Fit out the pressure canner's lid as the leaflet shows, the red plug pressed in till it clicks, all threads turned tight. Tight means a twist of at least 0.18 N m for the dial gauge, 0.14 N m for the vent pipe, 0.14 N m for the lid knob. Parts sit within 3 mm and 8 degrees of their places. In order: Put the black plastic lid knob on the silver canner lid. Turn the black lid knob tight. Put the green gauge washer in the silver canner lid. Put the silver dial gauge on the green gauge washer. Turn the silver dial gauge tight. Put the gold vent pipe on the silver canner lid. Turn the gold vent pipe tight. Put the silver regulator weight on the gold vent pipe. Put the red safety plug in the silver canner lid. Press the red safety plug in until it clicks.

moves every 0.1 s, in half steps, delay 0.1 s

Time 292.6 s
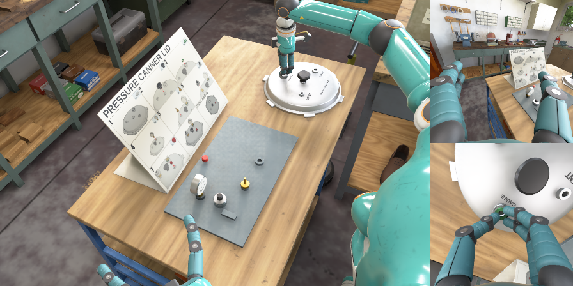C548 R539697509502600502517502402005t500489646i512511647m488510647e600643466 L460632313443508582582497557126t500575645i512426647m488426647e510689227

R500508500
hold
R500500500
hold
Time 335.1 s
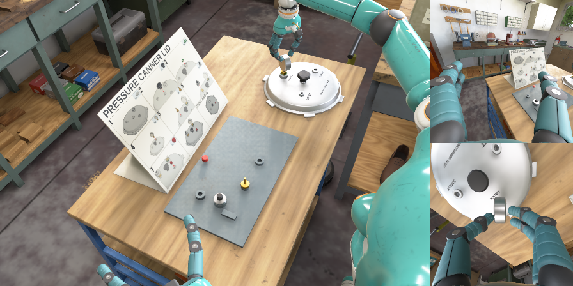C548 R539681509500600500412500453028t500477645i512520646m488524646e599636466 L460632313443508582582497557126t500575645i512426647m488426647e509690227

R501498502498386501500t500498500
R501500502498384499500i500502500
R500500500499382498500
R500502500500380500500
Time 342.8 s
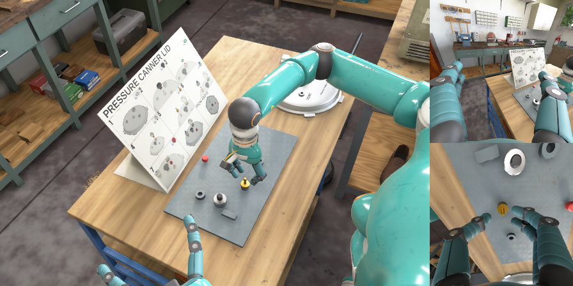C548 R501697395500600500423500564034t500474646i512525647m488525647e554647448 L460632313443508582582497557126t500575645i512426647m488426647e509690227

R500536500t500505500i500494500m500495500
R500518500t500505500i500494500m500494500
Rt500505500i500494500m500499500
Rt500505500i500494500
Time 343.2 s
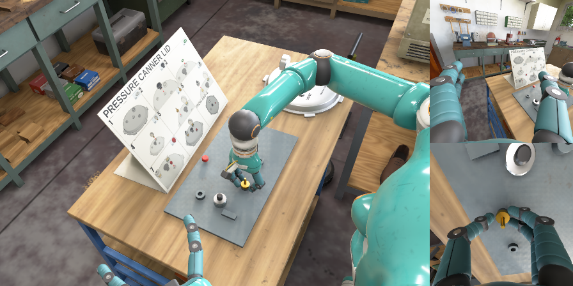C548 R501706395500600500423500564023t500479646i512519647m488519647e554651448 L460632313443508582582497557126t500575645i512426647m488426647e509690227

Rt500505500i500499499
Rt500505498i500495498m500494498
R500502500t500513494i500488495m500486495
Rt500520490i500481492m500480492
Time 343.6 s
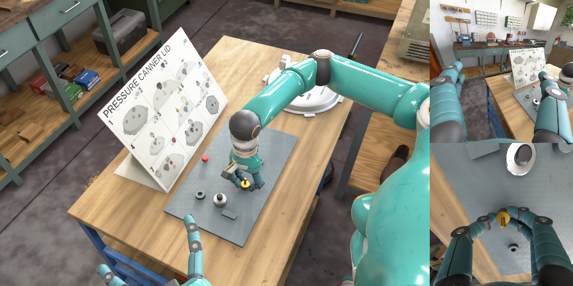C548 R501706395500600500423500564017t500483646i512517647m488518647e554651448 L460632313443508582582497557126t500575645i512426647m488426647e509690227

Rm500482493
Rt500514493i500487495m500487495
hold
hold
R501472502
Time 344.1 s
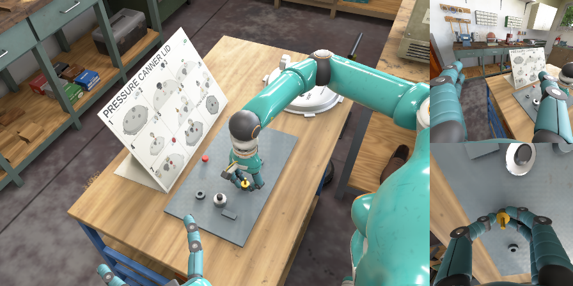C548 R501707395500600500423500564015t500484645i512515646m488516646e554651448 L460632313443508582582497557126t500575645i512426647m488426647e509690227

R505446509
R525442541t500515494
R545454574
R557472598
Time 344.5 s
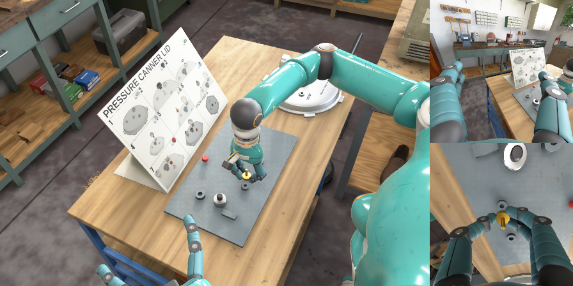C548 R503698399500600500423500564015t500484645i512515646m488516646e557646450 L460632312443508582582497557126t500575645i512426647m488426647e509690227

R562488607
R565494610
R564494608e612472537
R564496608e608468526
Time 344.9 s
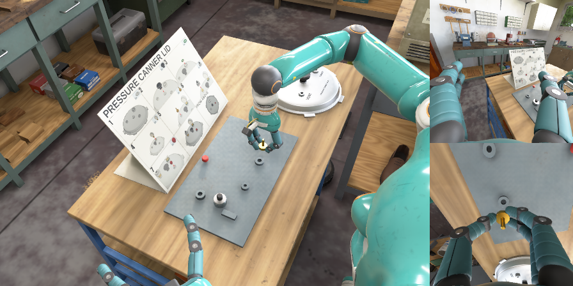C548 R517694422500600500423500564015t500484645i512515646m488516646e579642462 L460632313443508582582497557126t500575645i512426647m488426647e509690227

R566494608
R564494608
R564496608
R564494608
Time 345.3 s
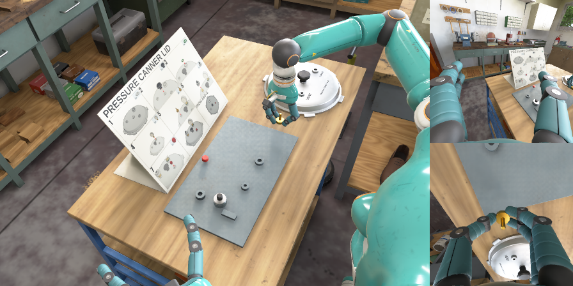C548 R529693443500600500423500564015t500484645i512515646m488516646e603635466 L460632313443508582582497557126t500575645i512426647m488426647e509690227

R564494608499498498500
R564496608
R560496603
R548496582
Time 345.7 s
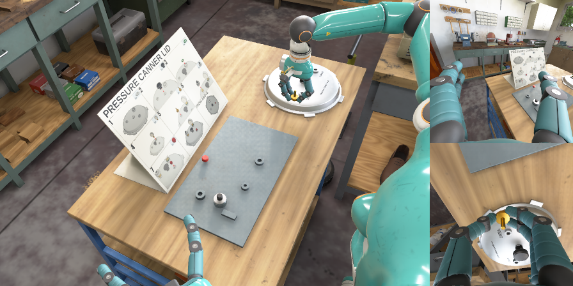C548 R545692470500600499423501563015t500484645i512515646m488516646e619629464 L460632313443508582582497557126t500575645i512426647m488426647e509690227

R534496557
R521498533
R512498517502500499500
R504500507
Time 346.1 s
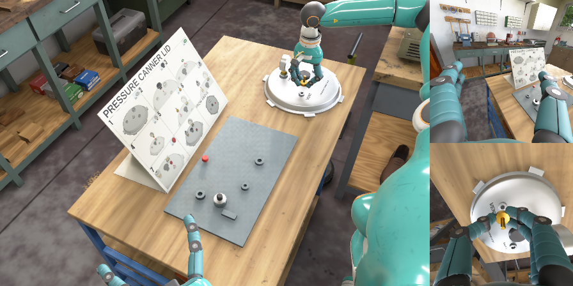C548 R553691483500600500423500563015t500484645i512515646m488516646e624626463 L460632313443508582582497557126t500575645i512426647m488426647e509690227

hold
hold
hold
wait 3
R494516493
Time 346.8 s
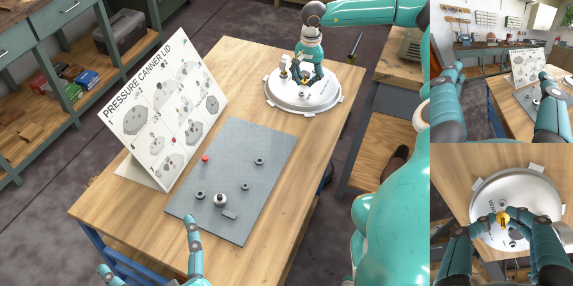C548 R553691484500600500423500563015t500484645i512515646m488516646e624626463 L460632313443508582582497557126t500575645i512426647m488426647e509690227

R488530487
R491530490
R497518497
R499508498
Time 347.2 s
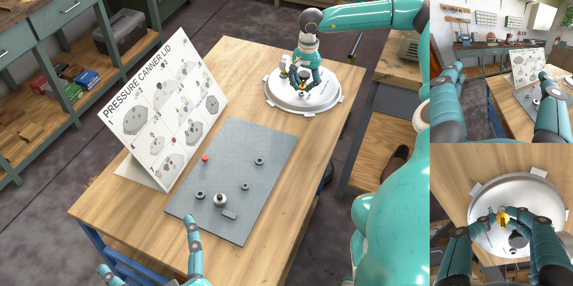C548 R551696483501600500423500563015t500484645i512515646m488516646e623628463 L460632313443508582582497557126t500575645i512426647m488426647e509690227

hold
hold
R500500500
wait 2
R500502500
R501506502
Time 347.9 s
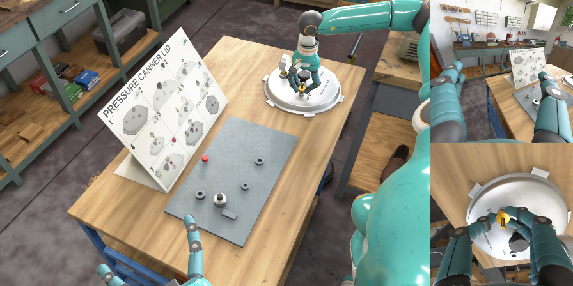C548 R551697482500600500423500563015t500484645i512515646m488516646e623628464 L460632313443508582582497557126t500575645i512426647m488426647e509690227

R501510502
R500510500
R499510498
R500508500
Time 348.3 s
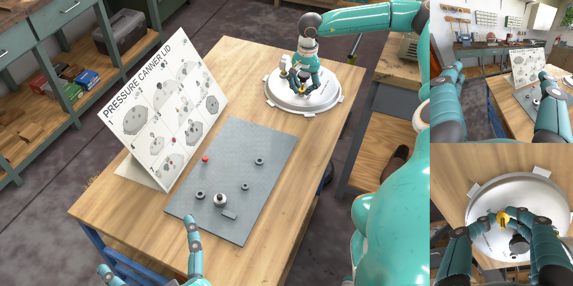C548 R552699483501600500423500563015t500484645i512515646m488516646e623629464 L460632313443508582582497557126t500575645i512426647m488426647e509690227

R500508500t500516493m500487495
R500500500t500519491i500485494m500484494
Rt500521490i500484494
Rm500483494
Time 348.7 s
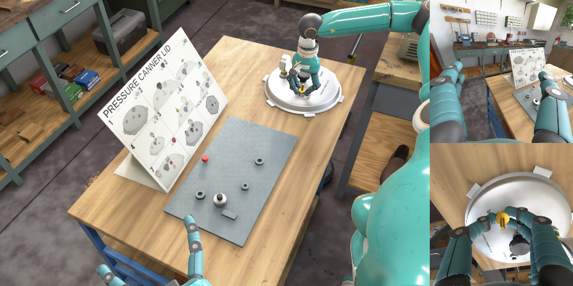C548 R552699483500600500423500563014t500484645i512514646m488516646e623629464 L460632313443508582582497557126t500575645i512426647m488426647e509690227

Ri500485494
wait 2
R498500499500546500500t500519491i500486494m500484494
R498502499501592502500t500513495i500491497m500489497
R496502499501606502500t500512496i500492498m500490497
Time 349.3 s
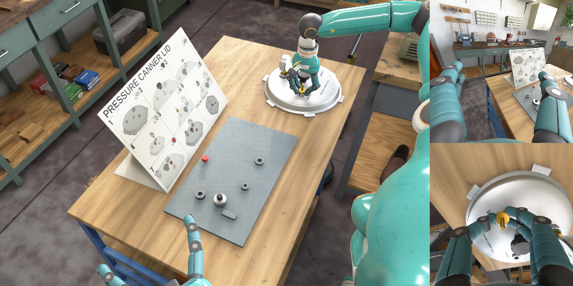C548 R551699482500600500432500573014t500484645i512514646m488516646e623629464 L460632313443508582582497557126t500575645i512426647m488426647e509690227

R496502501500608500500t500512495i500491497
R496502501500610500500t500513495m500489496
R496502501500610500500t500514494i500490496m500488496
R496502501500608500500
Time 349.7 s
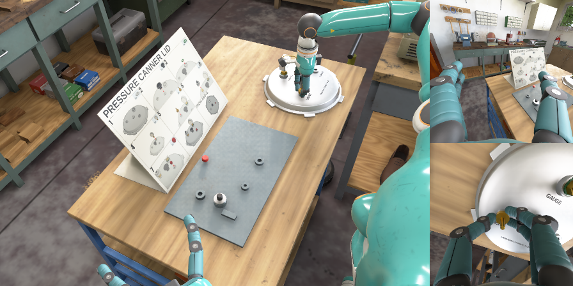C548 R551699483500600500508500600015t500483645i512514647m488516647e623629464 L461632313443508582582497557126t500575645i512426647m488426647e509690227

R498502501500608500500
R498502501502608501500t500513495i500491497m500489496
R498502501502610499500
R499502502500610500500e494494500
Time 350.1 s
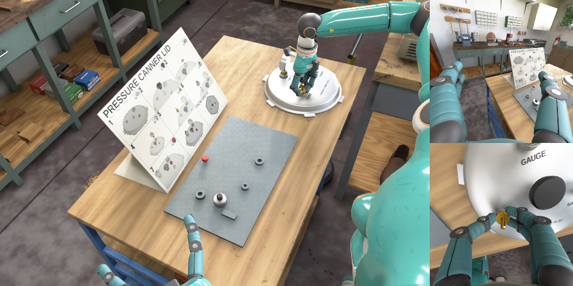C548 R551699483500600500571500570015t500484645i512515646m488516647e622630464 L461632313443508582582497557126t500575645i512426647m488426647e509690227

R499502502501608502500
R499502502502608501500
R499502502500610500500t500511495
R500502500500610500500
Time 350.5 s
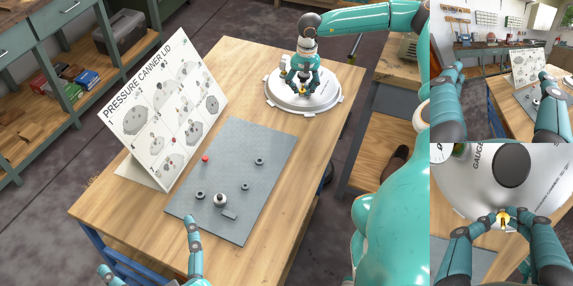C548 R551699483500600500599500485015t500484645i512515647m488516647e622629464 L461632313443508582582497557126t500575645i512426647m488426647e509690227

R500502500500608500500
R500502500502608501500
R500502500502608501500
R500502500500610500500
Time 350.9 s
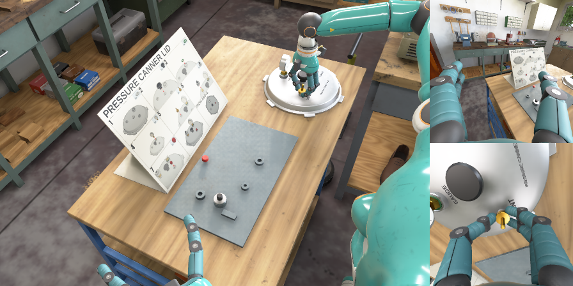C548 R551699484500600500556500417015t500484645i512515647m488516646e622629464 L461632313443508582582497557126t500575645i512426647m488426647e509690227

R500502500500610500500
R500502500502610499500
R500502500502608501500
R499502498501608502500
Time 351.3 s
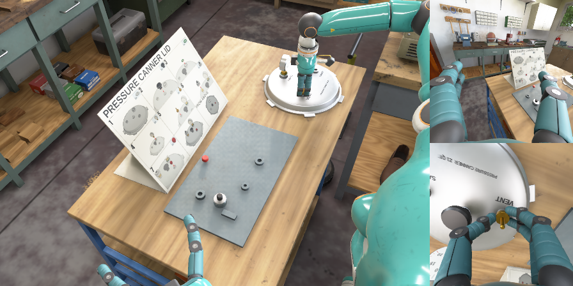C548 R552699483500600500477500403015t500483645i512515647m488516646e623629464 L461632313443508582582497557126t500575645i512426647m488426647e509690227

R499502498500608500500
R499502498500610500500m500491497
R499502498502602499500e496492499
R500502500502564499500
